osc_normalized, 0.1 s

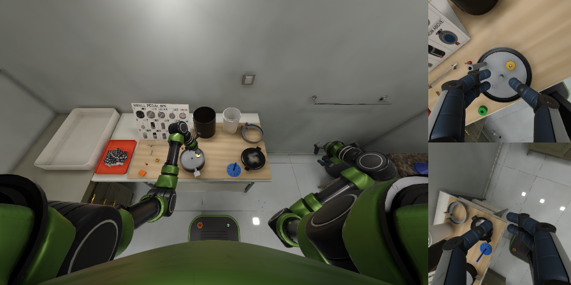R 403 -499 1216, 32 -15 -94, -87 -45 -22, 24, tips 0 -21 145, 12 20 146, -12 20 146. L 551 134 1013, 23 3 -97, -62 -76 -17, 31, tips 0 25 145, 12 -23 147, -12 -23 146. Base. Head 0 58. Camera 102 -1 1822, 53 0 -85, 0 -100 0

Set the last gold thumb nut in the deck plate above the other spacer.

[0.002, 0.001, 0.000, 0.000, 0.000, 0.000, 0.61, 0.000, 0.000, 0.000, 0.000, 0.000, 0.000, 0.000, 0.000, 0.000, -0.004, 0.110, 0.041, -0.021, 0.042, 0.161, 0.51, 0.000, 0.000, 0.000, 0.000, 0.000, 0.000, 0.000, 0.000, 0.000, 0.000, 0.000, 0.000, 0.000, 0.000]
